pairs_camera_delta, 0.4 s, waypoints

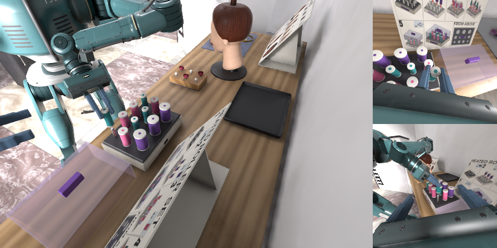R -382 0 459, 79 -38 47, 60 42 -68, 110. L -233 -34 558, 48 87 9, -77 47 -44, 22. Base. Camera 550, 0 -69 -73

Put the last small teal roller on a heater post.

R: position x=+0 y=+0 z=+0 | L: position x=+0 y=+13 z=+13 grip=-8 | base forward=+0 left=+0 turn_left=+0.0
